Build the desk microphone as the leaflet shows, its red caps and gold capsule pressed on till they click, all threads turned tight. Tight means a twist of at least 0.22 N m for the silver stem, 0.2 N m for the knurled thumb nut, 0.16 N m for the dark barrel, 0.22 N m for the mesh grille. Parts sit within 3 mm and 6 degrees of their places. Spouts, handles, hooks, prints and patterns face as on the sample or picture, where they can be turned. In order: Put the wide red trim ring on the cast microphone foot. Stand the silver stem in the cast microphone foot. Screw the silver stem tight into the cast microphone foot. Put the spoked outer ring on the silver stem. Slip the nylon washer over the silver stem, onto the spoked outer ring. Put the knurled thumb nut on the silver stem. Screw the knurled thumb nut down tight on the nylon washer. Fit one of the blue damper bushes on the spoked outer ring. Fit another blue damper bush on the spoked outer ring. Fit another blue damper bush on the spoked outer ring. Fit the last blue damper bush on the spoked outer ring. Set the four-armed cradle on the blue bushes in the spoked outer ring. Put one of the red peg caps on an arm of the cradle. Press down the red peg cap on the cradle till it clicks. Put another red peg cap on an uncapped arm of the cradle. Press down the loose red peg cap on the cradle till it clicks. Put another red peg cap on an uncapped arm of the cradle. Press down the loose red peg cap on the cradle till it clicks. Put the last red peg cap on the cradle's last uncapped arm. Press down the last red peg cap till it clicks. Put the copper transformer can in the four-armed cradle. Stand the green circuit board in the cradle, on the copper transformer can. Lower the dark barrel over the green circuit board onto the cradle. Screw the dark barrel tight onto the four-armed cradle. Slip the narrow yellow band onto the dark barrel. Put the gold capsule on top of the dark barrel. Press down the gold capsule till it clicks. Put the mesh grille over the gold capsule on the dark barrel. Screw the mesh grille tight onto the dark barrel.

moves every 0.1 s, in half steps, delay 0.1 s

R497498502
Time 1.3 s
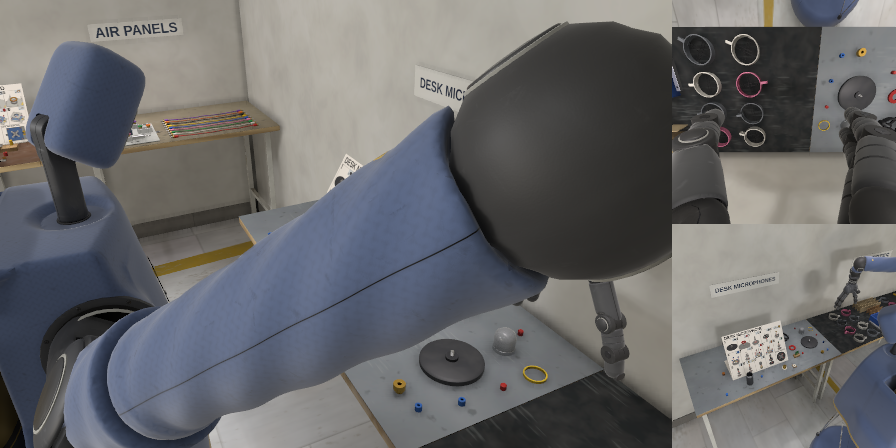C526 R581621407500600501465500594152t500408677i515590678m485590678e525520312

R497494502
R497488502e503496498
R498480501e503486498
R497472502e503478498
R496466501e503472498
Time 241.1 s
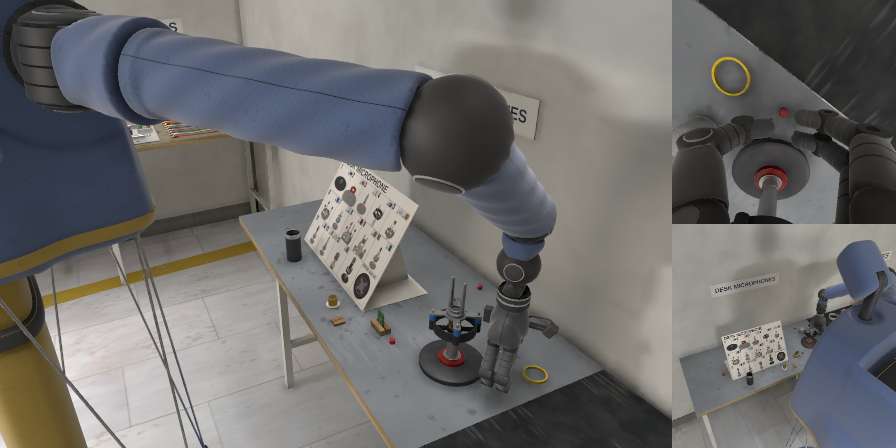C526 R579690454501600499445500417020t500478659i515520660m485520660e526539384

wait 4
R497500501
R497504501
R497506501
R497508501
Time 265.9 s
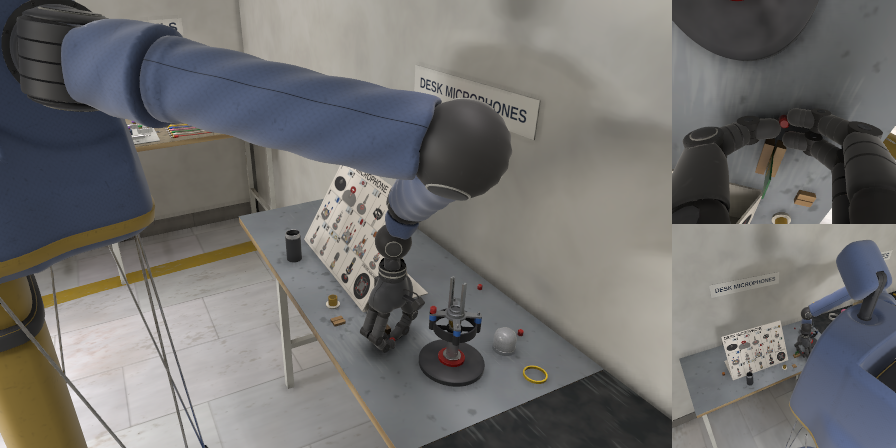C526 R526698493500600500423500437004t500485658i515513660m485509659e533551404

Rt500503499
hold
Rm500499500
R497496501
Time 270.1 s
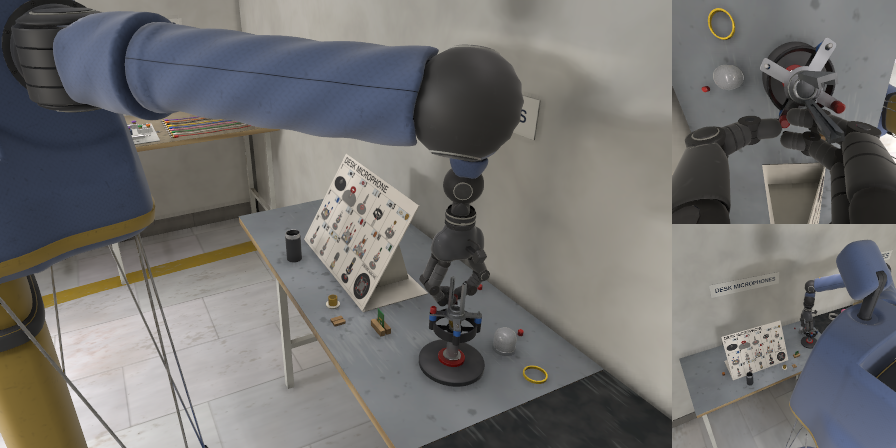C526 R559664486500600500404500471001t500486658i515512660m485507658e530534391

Rt500499500i500501500m500501500
Rt500498500i500502500m500503500
Rt500497500i500503500m500505500
Rt500497500i500504500
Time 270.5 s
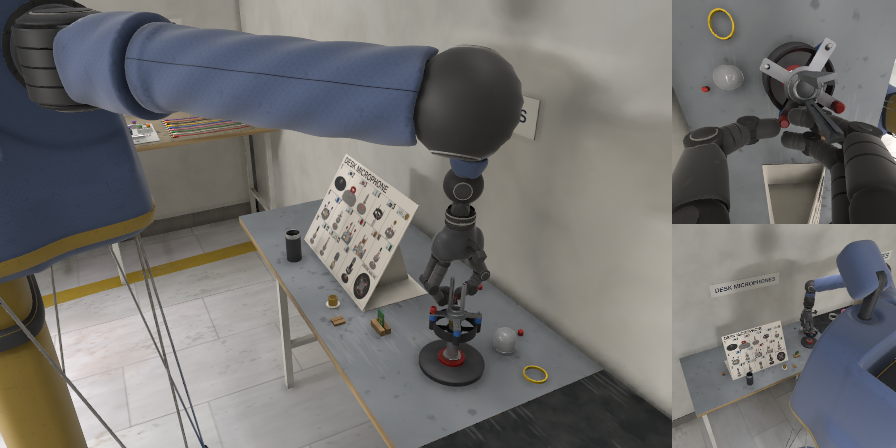C526 R559664486500600500404500471005t500484658i515514660m485508658e530534391

Rt500497500i500503500m500503500
Rt500499500m500504501
Rm500505501
R497490501t500501500m500504501
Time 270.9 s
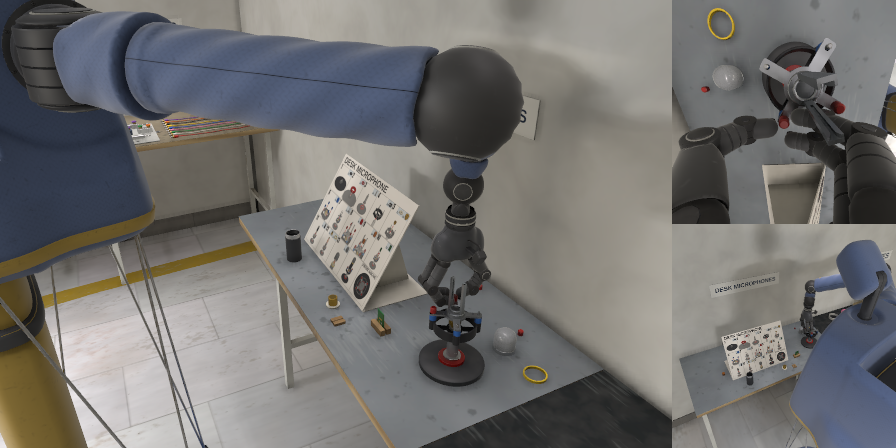C526 R559664486500600500404500471011t500481658i515517661m485513659e530534391

R497482501500502500500i500499499m500503501
R494476498500512500500
R491476497500526500500
R483482494498532499500
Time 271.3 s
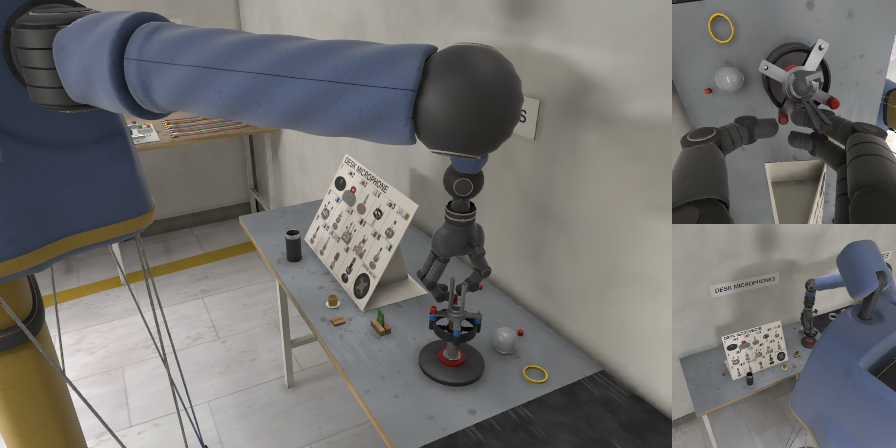C526 R558661486500600500403500476012t500482658i515517660m485516660e530533390

R477490494498532499500
R479500494500522500500
R489506496
R496508499
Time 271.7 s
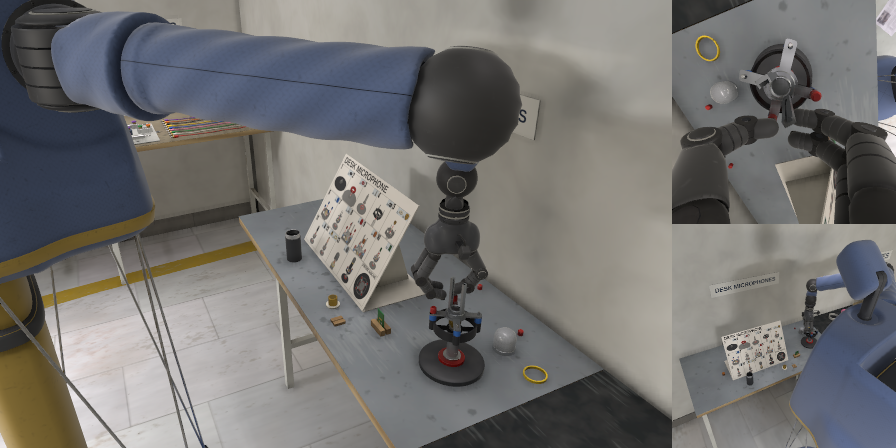C526 R555660484501600500400501495012t500482658i515516660m485516660e529534388

R497508501e504500508
R497508501
R500512500t500499502
R500514500
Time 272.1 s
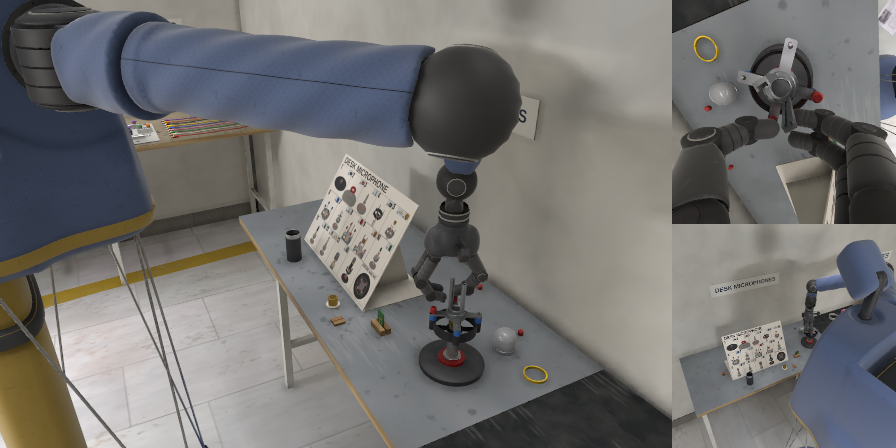C526 R555661484501600500400501495010t500484656i515516660m485516660e529533388

R498516499t500497504
R498518499t500496505
R496520499t500495507
Rt500493508
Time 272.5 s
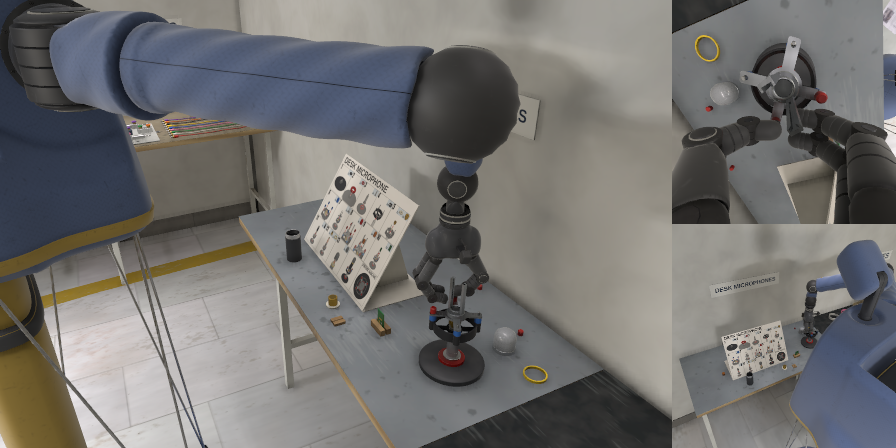C526 R556662484502600500400502495008t500486654i515516660m485516660e529534389

Rt500492509
Rt500491510
Rt500490511
Rt500489512
R490510498t500489512
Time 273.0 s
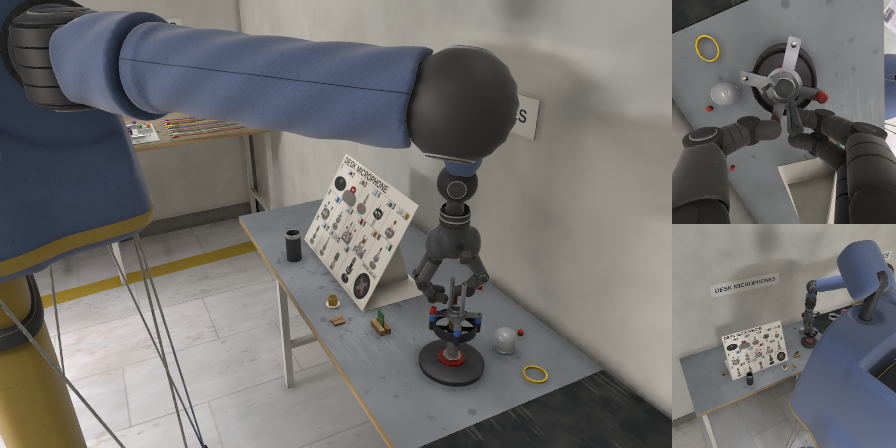C526 R556662484502600500400502495008t500486654i515516660m485516660e529534389

R484502498t500488512
R484496498t500488511
R487492500t500485509i500504500m500504500
R491484501499506504500t500485506
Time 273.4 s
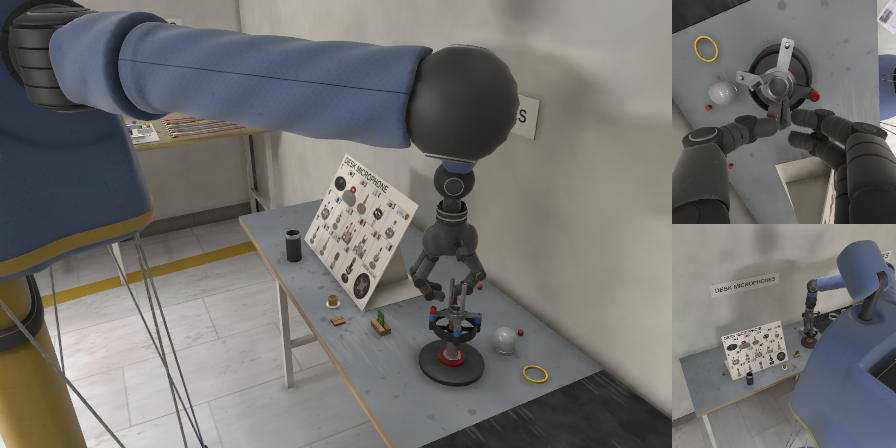C526 R554660484502600500400502495013t500481661i515516660m485516660e528533388

R497476501499514502500
R506460502499526502500t500492501
R514446503500536500500t500506494
R540452513500546500500t500510493
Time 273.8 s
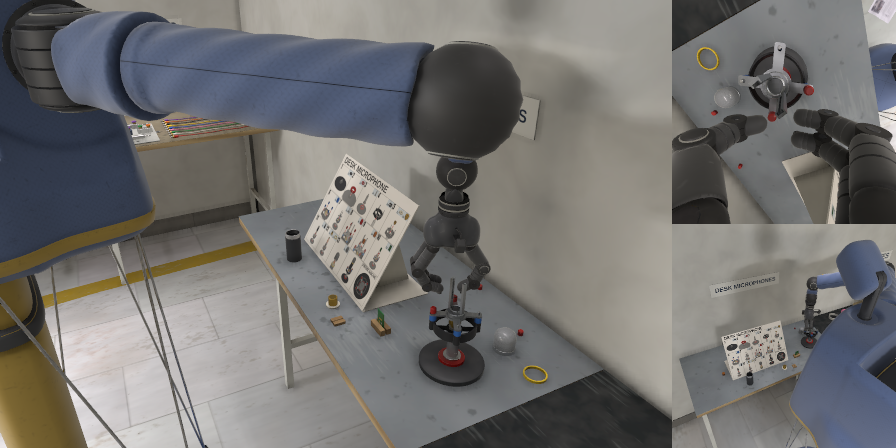C526 R555654484500600500400500509030t500467666i515520660m485520660e528532387

R568472519502556501500t500509494
R585504525502560501500
R587530524500562500500t500502499e523512553
R585544523501562498500e521518553
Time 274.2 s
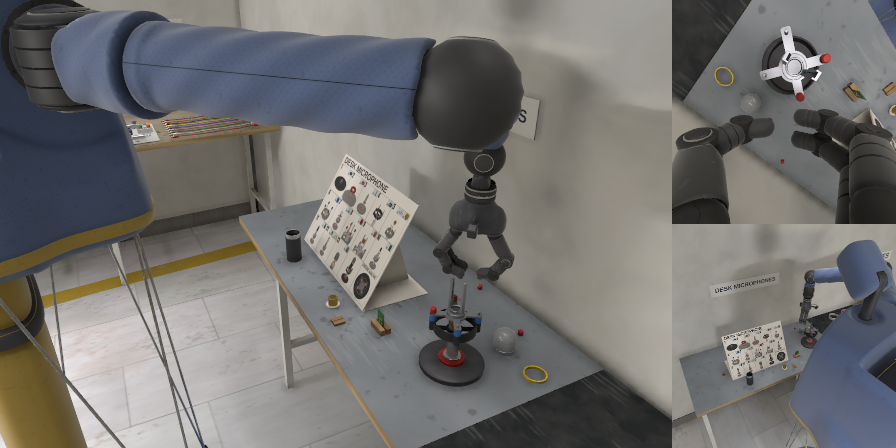C526 R570651488500600501412499548021t500477659i515520660m485520660e530532391

R583544524501562496500e520524554
R580546519501560498500
R582542522501560496500
R574556519500562496500
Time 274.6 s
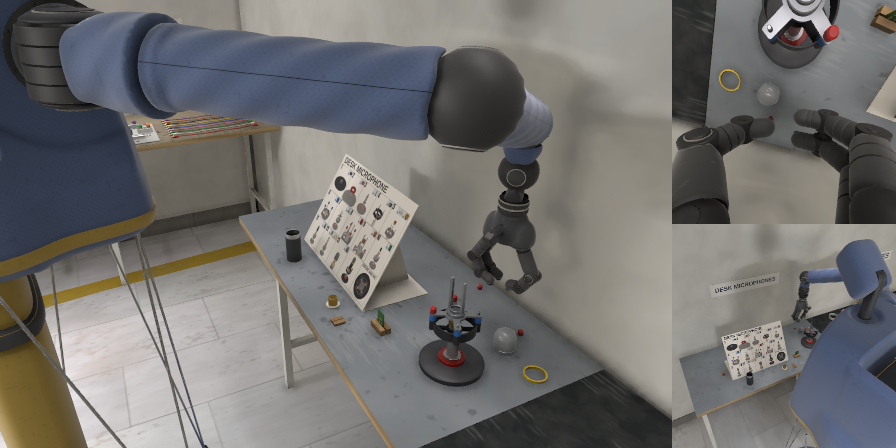C526 R588661493500600502442498581020t500478659i515520660m485520660e535536403

R570562519500562496500
R556568516501558496500
R538572512501552496500
R521566506500546496500e502546539
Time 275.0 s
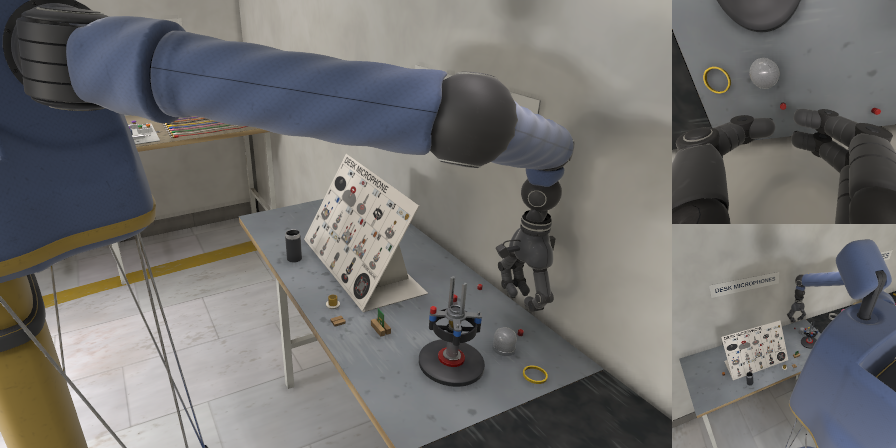C526 R602675496501600502482499598020t500478659i515520660m485520660e537545416

R509556503500538496500
R504544501501526496500
R499534502501516496500
R497522501
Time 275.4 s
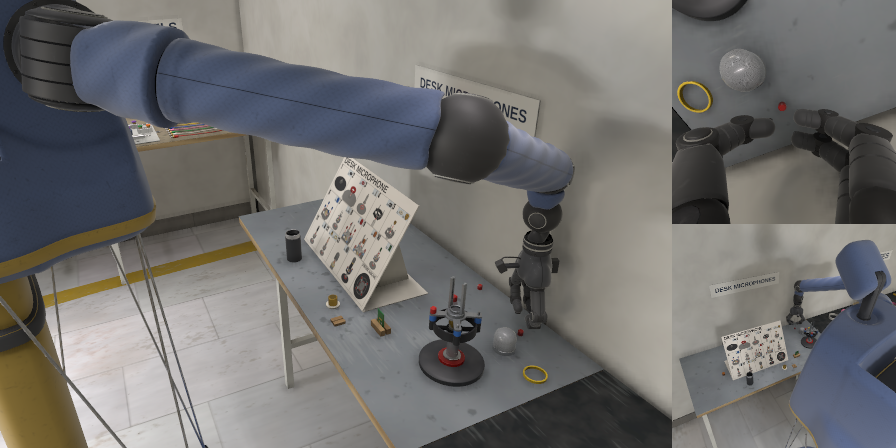C526 R605687497503600501506499600020t500478659i515520660m485520660e538553421

R497514501501502498500
R497506501
R496502500
hold
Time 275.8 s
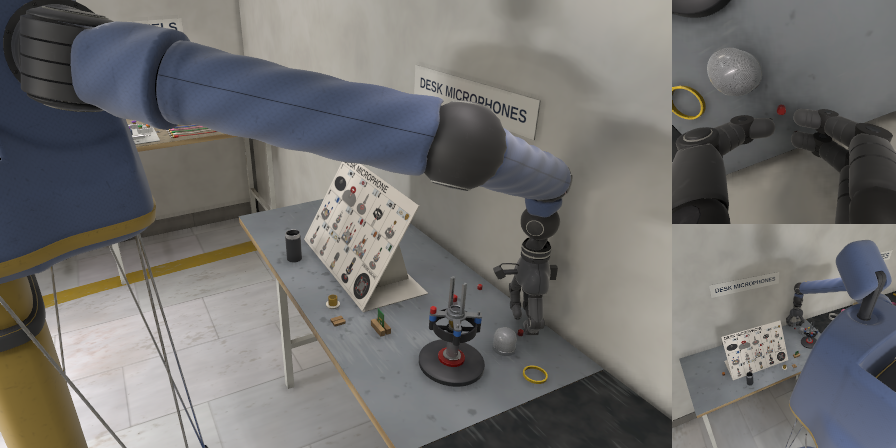C526 R605690497504600501508498600020t500478659i515520660m485520660e537556422

hold
hold
R498498499
R496502499
R496506499
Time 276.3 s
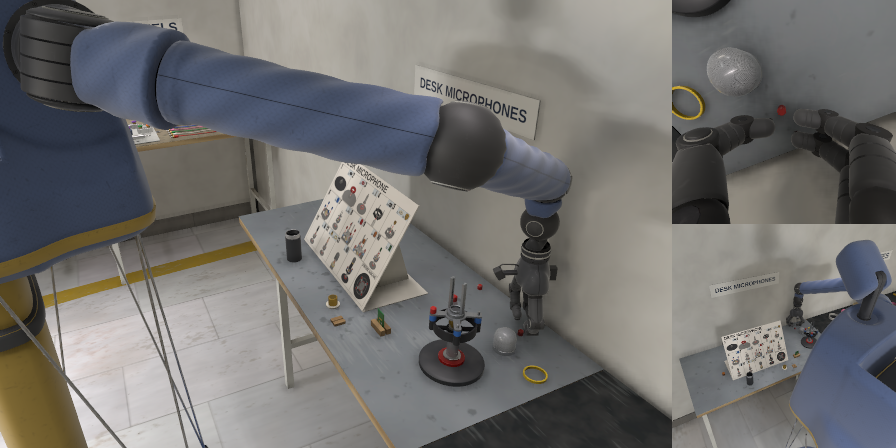C526 R605690497504600501508498600020t500478659i515520660m485520660e537556422

R494508498
R496506499
R496506499
R496506499
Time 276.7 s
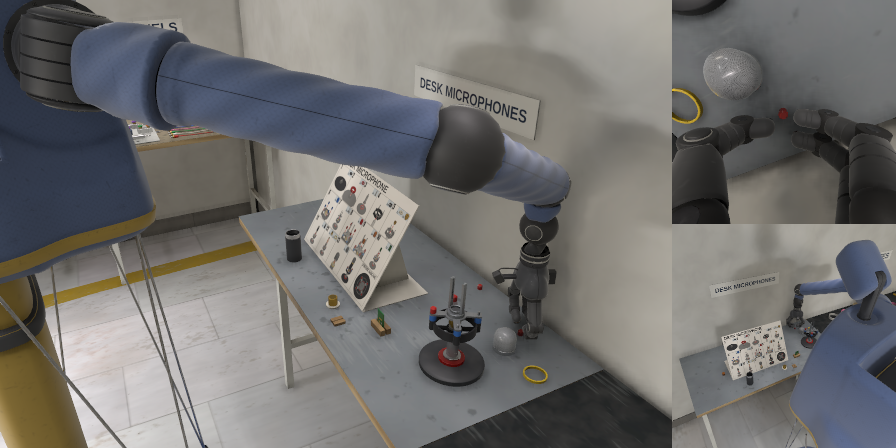C526 R605693496504600501508498600020t500478659i515520660m485520660e537557422

R496506499
R497506501
R497506501
R496508500
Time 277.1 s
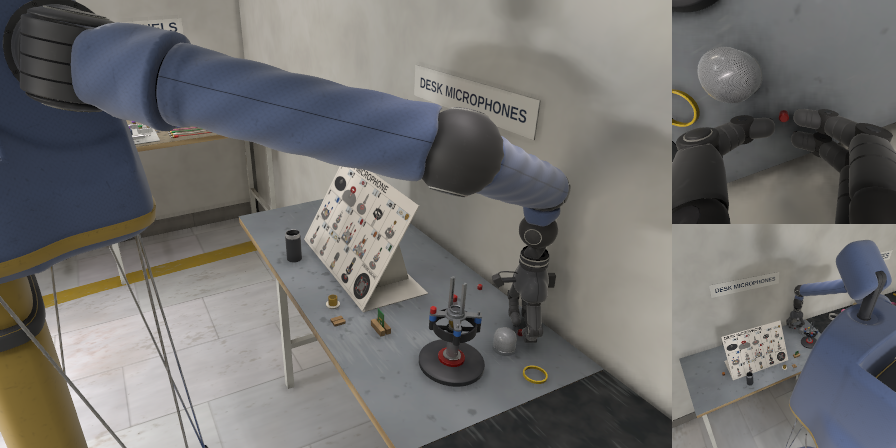C526 R604695496504600501508498600020t500478659i515520660m485520660e537558422

R496506499
R496506499
R498506499
R497508501
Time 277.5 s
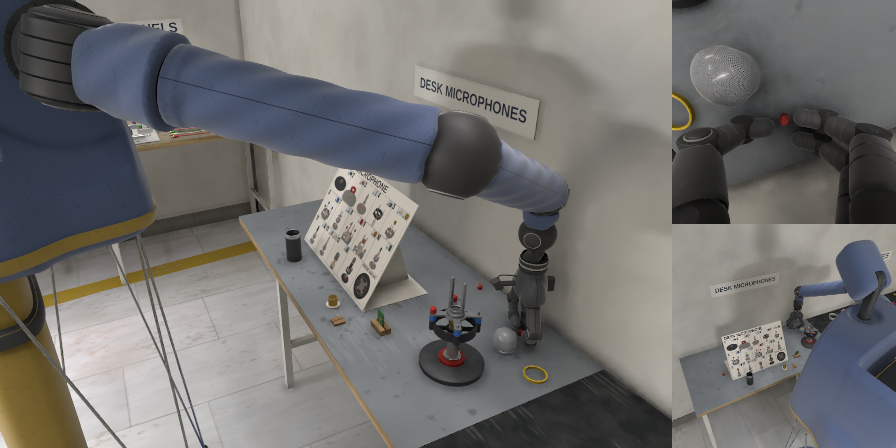C526 R604697496504600501508498600020t500478659i515520660m485520660e537559423

R497508501
R497496501
hold
Ri500500501
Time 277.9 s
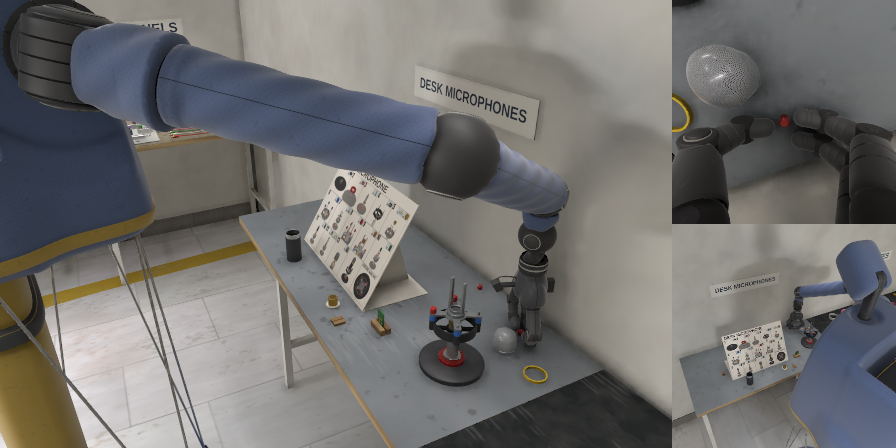C526 R604697496504600501508498600020t500478658i515520660m485520660e537560424

hold
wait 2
R496496500t500505500i500495500m500495500
hold
Ri500495500
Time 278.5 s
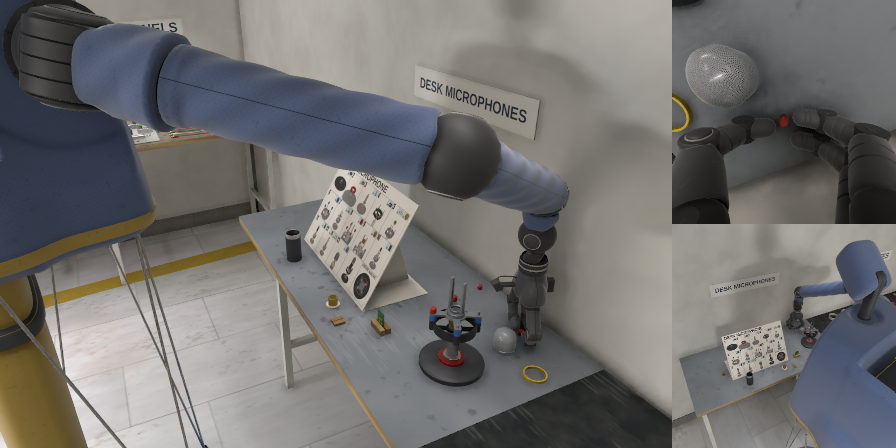C526 R604697496504600501508498600015t500480659i515518660m485518660e537560423

R498498499t500503500i500495500m500495500
Rt500503500i500495500
Rt500503500i500495500m500495500
Rt500498500i500501500m500495500
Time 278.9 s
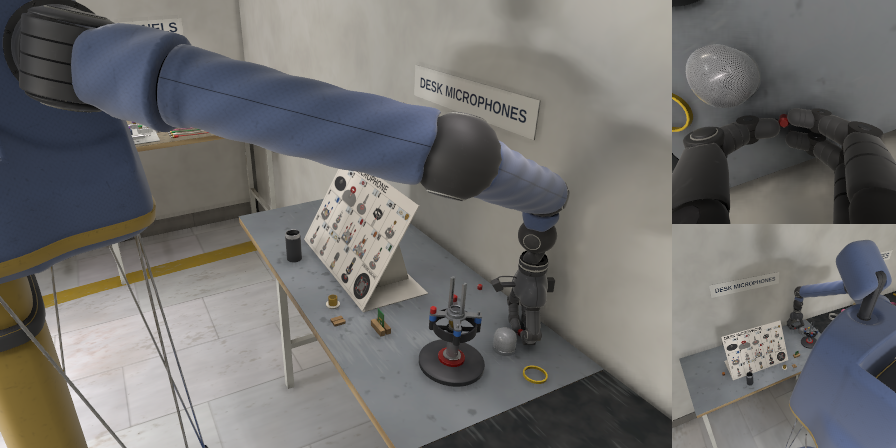C526 R604697496504600501508498600006t500484659i515513660m485513660e537560423

Rm500495500
Rt500501499i500499499m500501500
Rt500504499i500497499m500501499
Rt500506498i500495499m500499499
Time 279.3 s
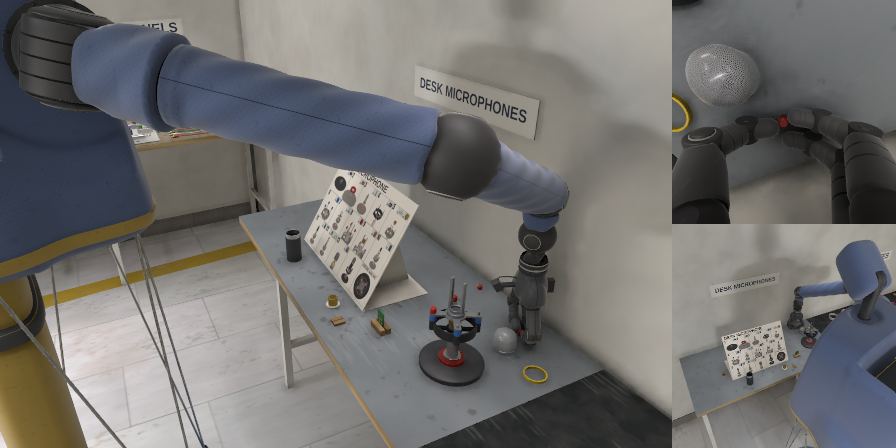C526 R604698496504600501508498600005t500483658i515513660m485509660e537560423

Rm500498499
Ri500495498m500498499
Rt500504498i500494498
hold
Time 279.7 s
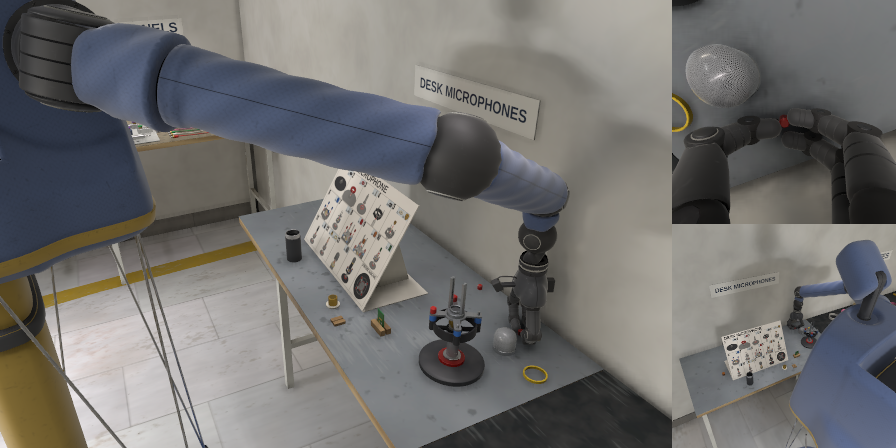C526 R604697496504600501508498600003t500485658i515513660m485508659e537560423

Rt500503499i500495499
hold
R496496500t500504498i500495498m500499500
R496492500
R497484501t500505498i500494498
R498468499500502500500t500503499i500495498
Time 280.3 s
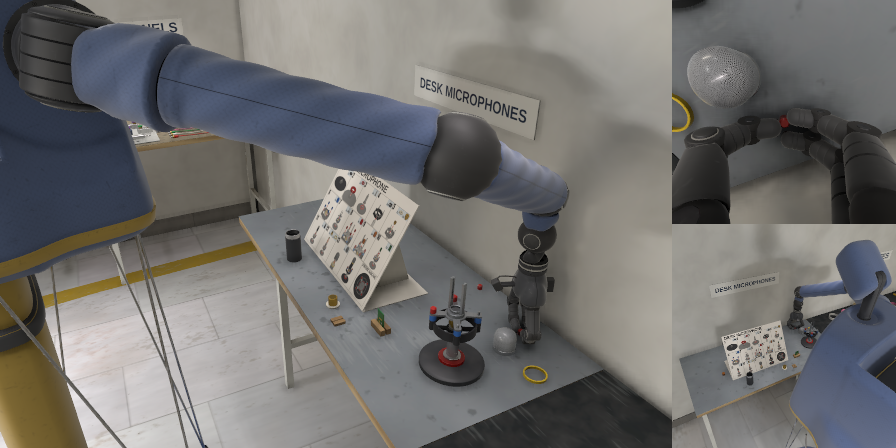C526 R604697496504600501508498600002t500485658i515513660m485507658e537560423

R496452499500506500500t500502499i500496498m500501501
R489432494500514500500
R483418489500520500500
R469410480500524500500
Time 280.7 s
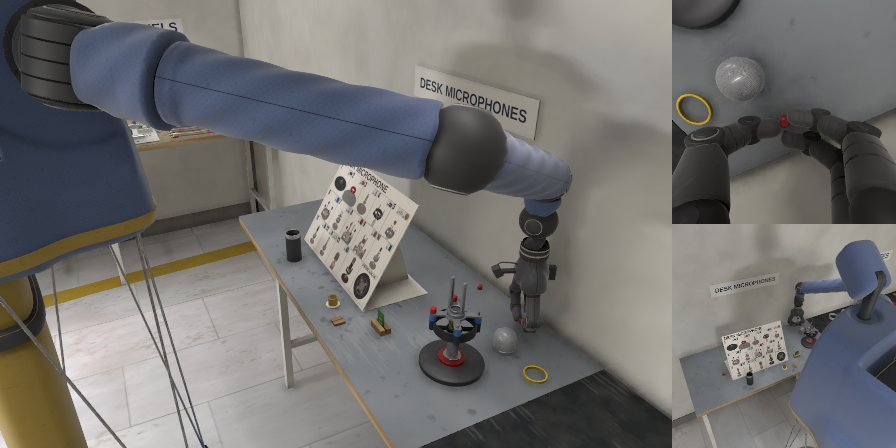C526 R603686495504600501515498599002t500485659i515513661m485508659e537556419

R454414468499524502500i500495498e491462443
R441422457499526502500t500503499
R432434449499526502500t500504498m500499499
R427442445499526502500i500494497
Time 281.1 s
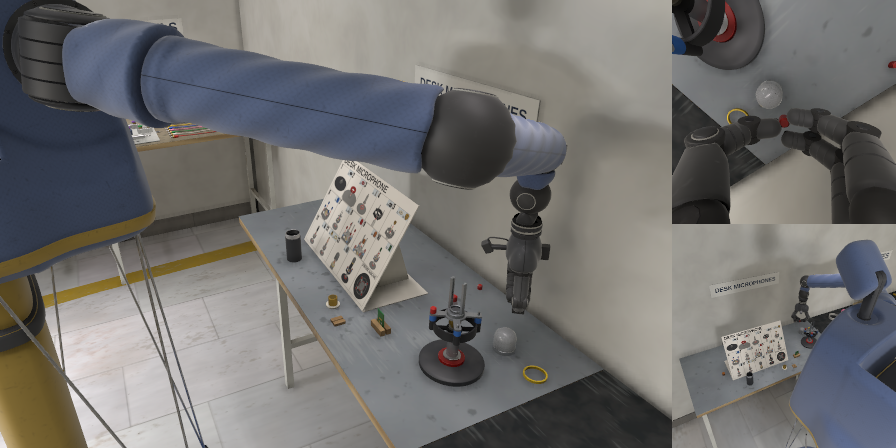C526 R594670488504600501533498594002t500485659i515513661m485508659e534548404

R425448444499526502500
R428452448499524502500
R434458454499522502500e472482438
R444466462499520502500e475482448
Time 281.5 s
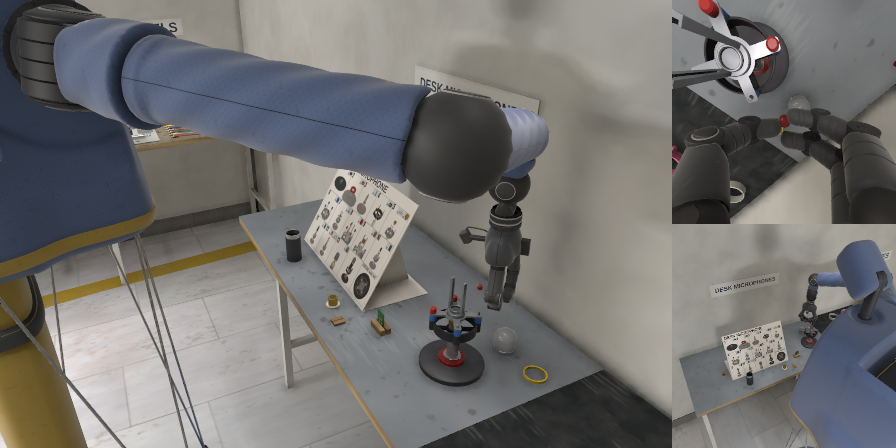C526 R579659477505600500549497587002t500485659i515513661m485507658e527544387

R454480468499516502500
R469502480499510502500
R483518489499506502500
R493520497t500502499i500495498m500501501
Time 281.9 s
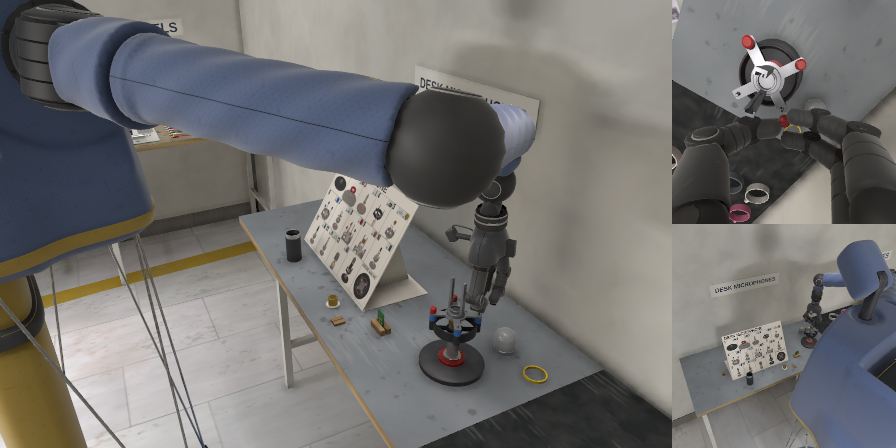C526 R571657471505600500557498582002t500485659i515513661m485507658e523541378

R496512500i500496498
R497504501
R496500500
Rm500501500
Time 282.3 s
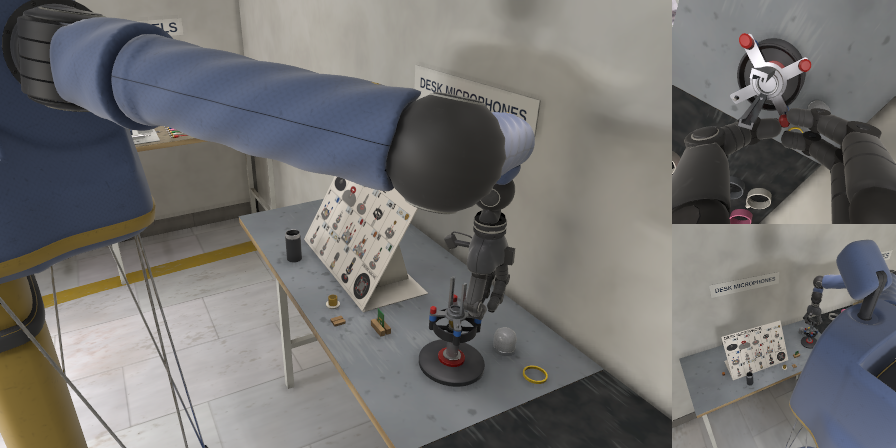C526 R571661470504600500558498581002t500485659i515513661m485508659e523543378

hold
hold
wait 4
R497498501
R497500501
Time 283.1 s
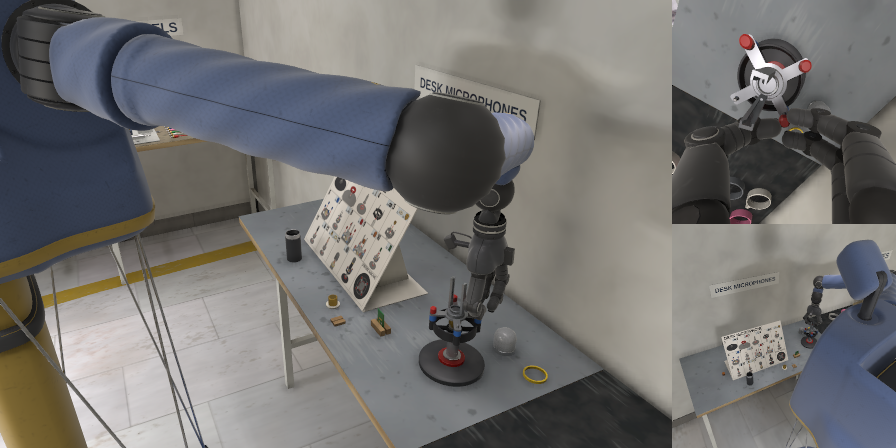C526 R571661470504600500558498581003t500485659i515513661m485509659e523543378

R496502500
R496504500
R497504501
R497504501
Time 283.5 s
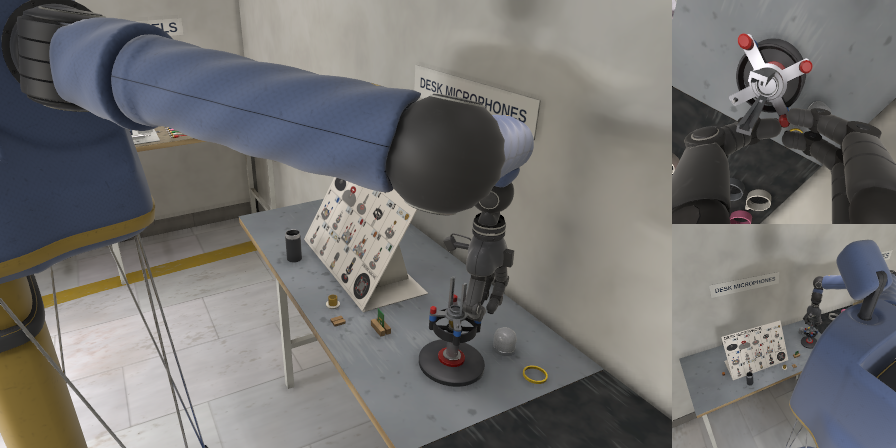C526 R570662470504600500558498581003t500485659i515513661m485509659e523543378

R497504501
R496504500
R496504500
hold
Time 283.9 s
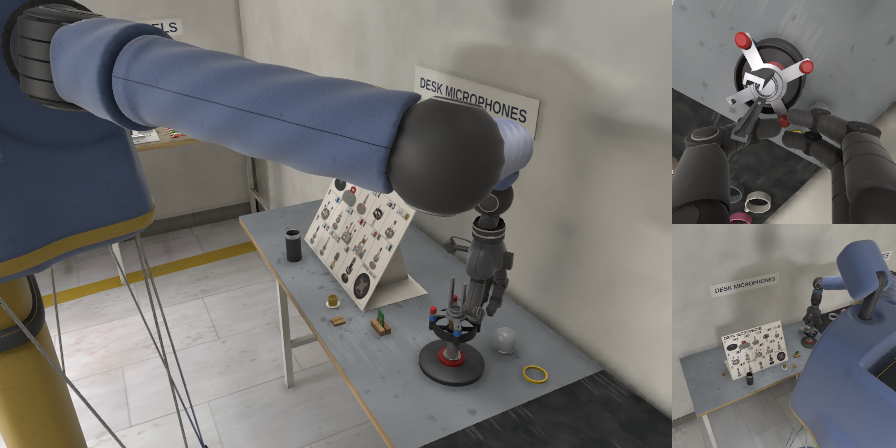C526 R570663471504600500558498581003t500485659i515513661m485509659e523544379

hold
Ri500495498
Rt500501500i500498499
Rt500499500i500501500
Rt500498500i500502500m500502500
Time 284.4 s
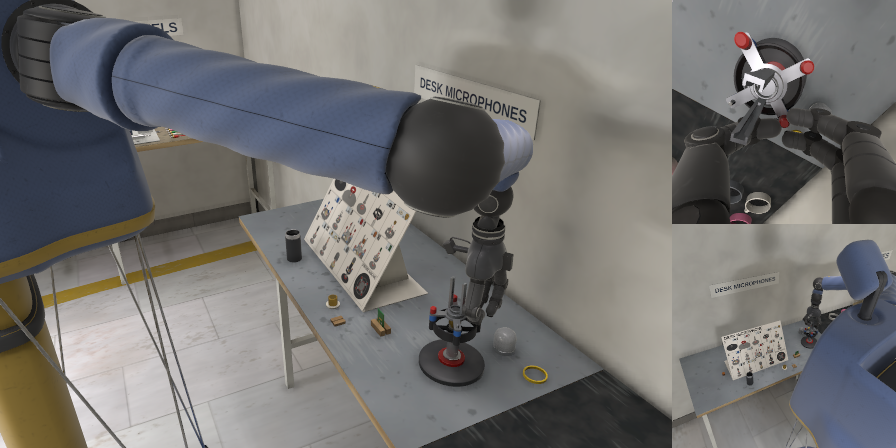C526 R570664471504600500558498581003t500485659i515513661m485509659e523544379

Rt500497500i500503500m500504500
Rt500496500i500503500m500504500
Rt500497500m500503500
Rt500499500m500504501
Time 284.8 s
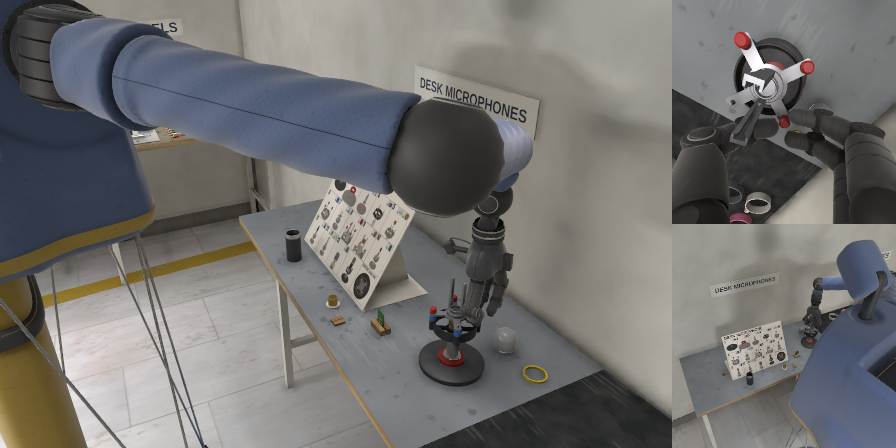C526 R570664471504600500558498581010t500481659i515516661m485512659e523544379

Rt500501500m500504501
R497492501
R498486499i500500499
R499478502
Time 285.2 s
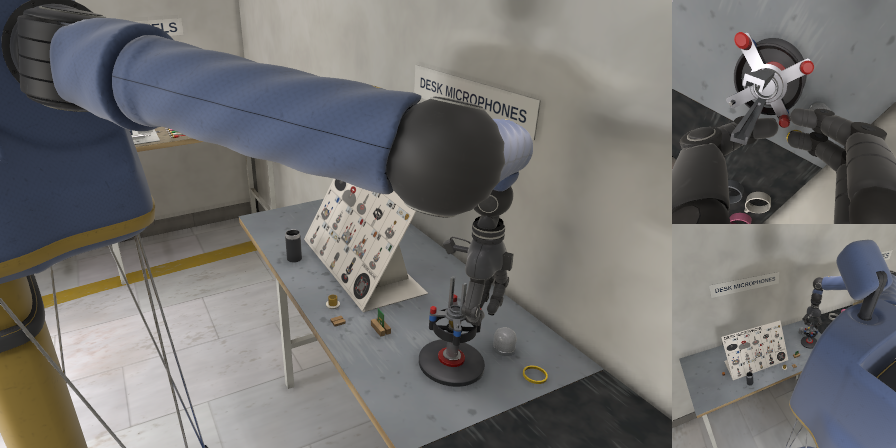C526 R570663471504600500558498581012t500482659i515517661m485516660e523544379

R500476506501500503500
R501480515500500504500
R502488524500500506500
R504496525
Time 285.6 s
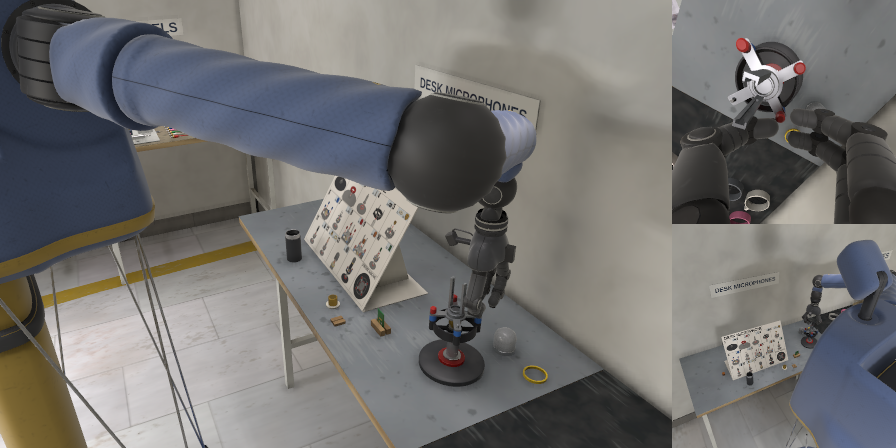C526 R571660472502600500558499581012t500482659i515516660m485516660e523543379

R501504515
R497506503
R494506498
R495508496
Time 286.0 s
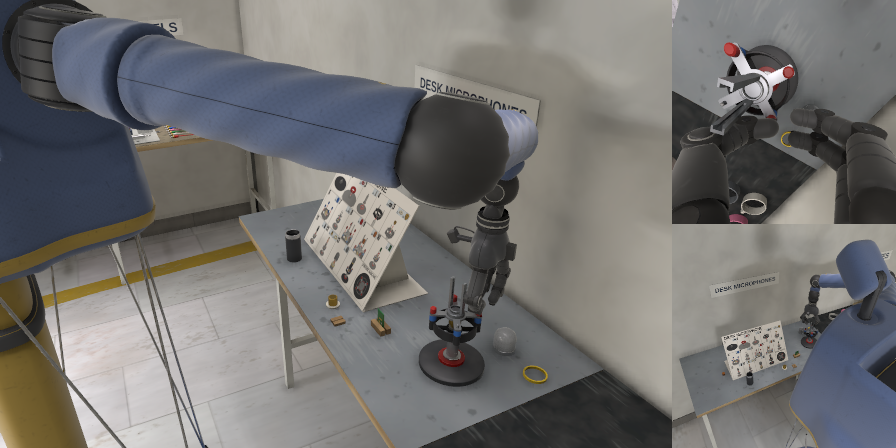C526 R572661475500600500558500581011t500482658i515517660m485516660e525544383

R495512496
R493514497
R493516497t500497503
R493518497t500496504
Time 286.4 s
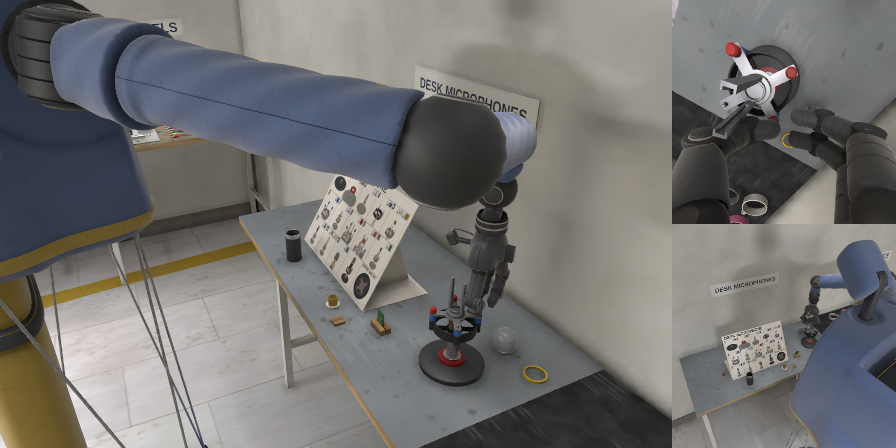C526 R571662474500600500558500581009t500485655i515516660m485516660e525544383

R493520497t500495506e500502500
Rt500494508
Rt500492509
Rt500491510
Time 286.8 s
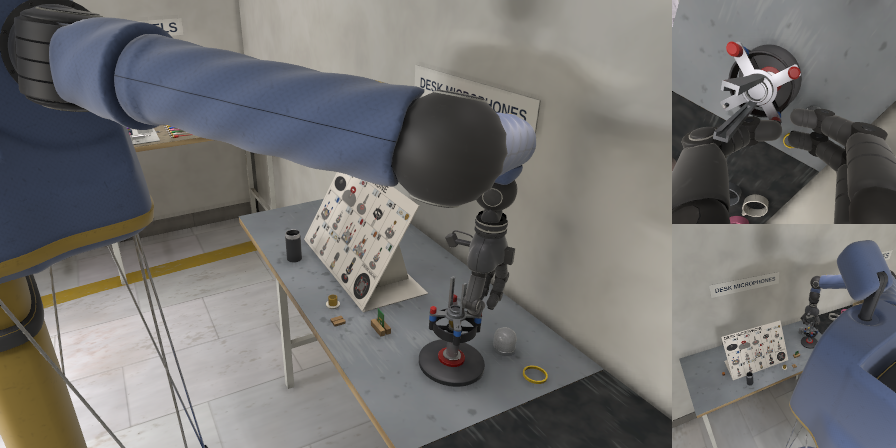C526 R571662474500600499558500581008t500486653i515517660m485516660e525543383

Rt500490511
Rt500490511
R497512503t500489512
R502504507t500488512
R503498510t500488512
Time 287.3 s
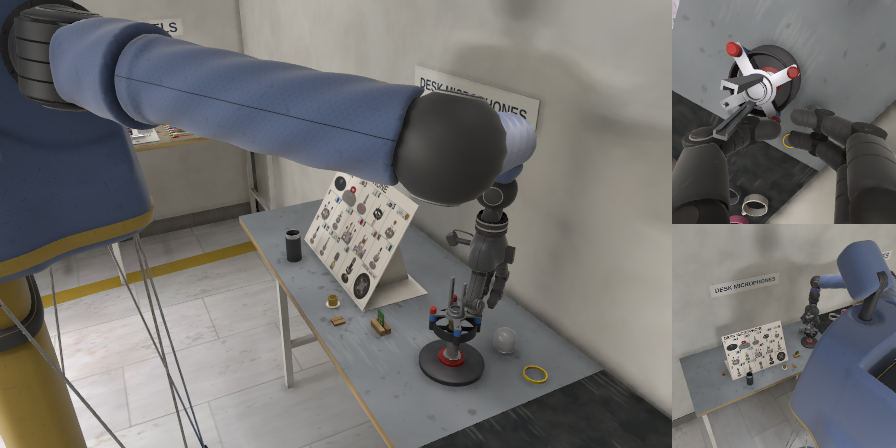C526 R571662474500600499558500581009t500485656i515516660m485516660e526543383

R502494507t500488509i500501500m500502500
R499488504501498498500t500486506i500504500m500504500
R497480501501496498500m500504500
R496462505501490498500t500491501e500478496
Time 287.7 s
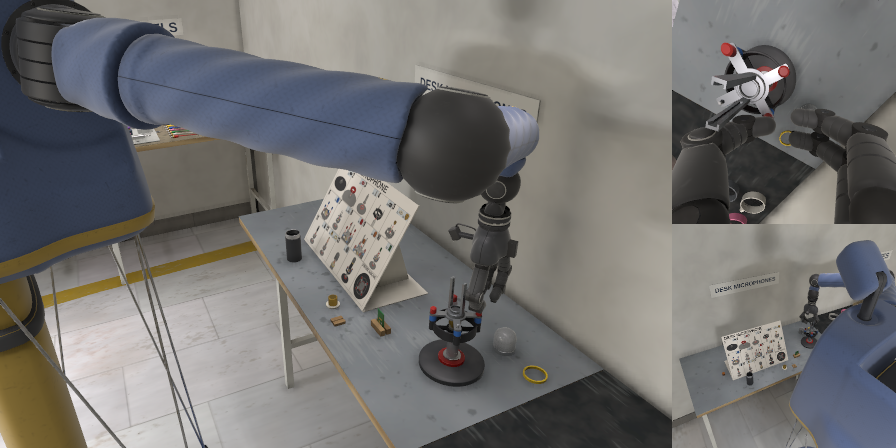C526 R573659476500600499558500582019t500476664i515518660m485518660e526543384

R499442515501484496500t500502496e509454510
R506446541500478496500t500508494e520446533
R516466572500474496500t500509494e533466566
R524498590500472496500e539494585
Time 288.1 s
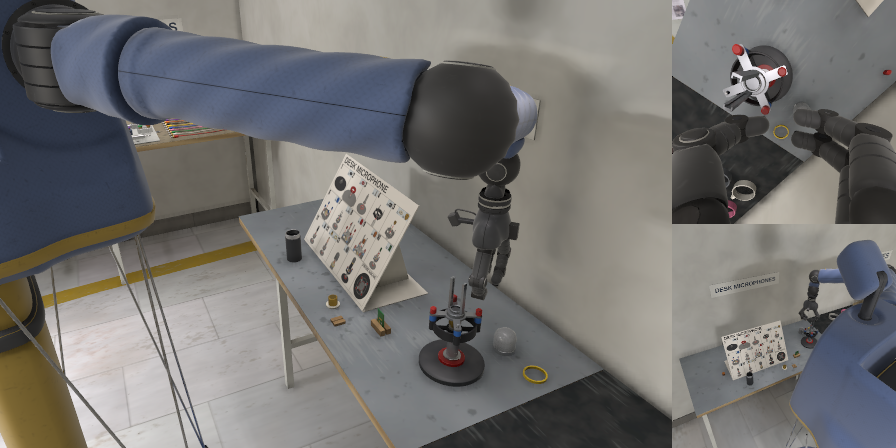C526 R573650480502600500549499587026t500472662i515520660m485520660e528535386

R526524595500472496500
R526542591501472496500
R524542590502470494500
R522542589502470494500
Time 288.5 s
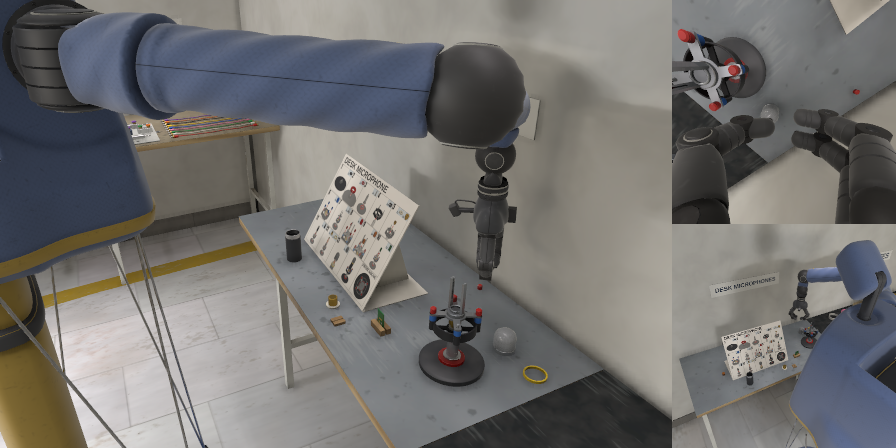C526 R579654499504600500530498595020t500477659i515520660m485520660e535535404

R522540591502470494500e520522589
R522542591502472494500e518522590
R523542592503472493500e513536586
R524544590503470493500
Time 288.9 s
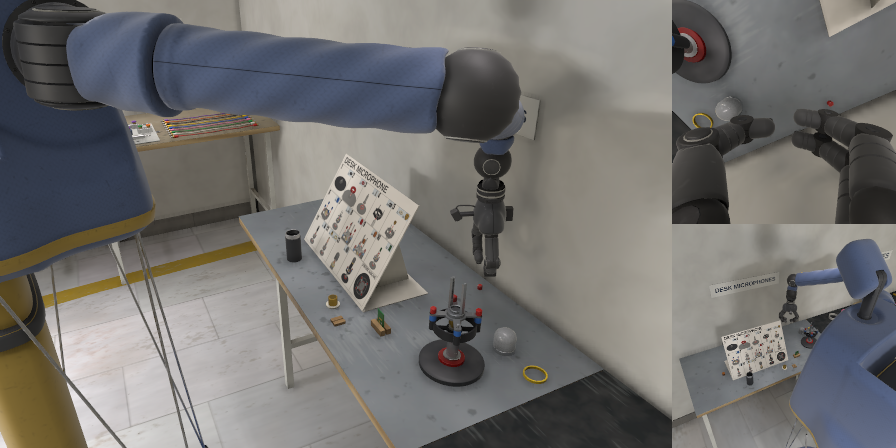C526 R585664518507600502509497600020t500478659i515520660m485520660e540539423

R524544590504470495500
R521546582504472495500
R517548575504474495500
R512550554504478495500
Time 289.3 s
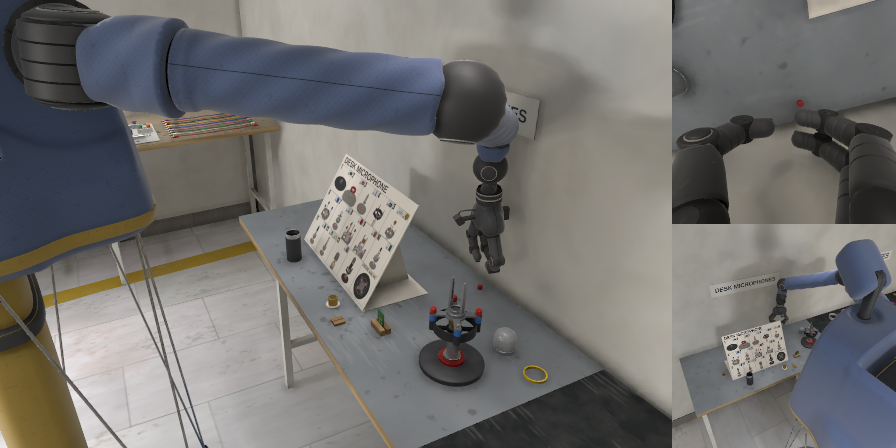C526 R590674537509599506487496599020t500478659i515520660m485520660e541546441

R508550535504482495500
R503548516503486497500
R500538506503490497500
R498526499
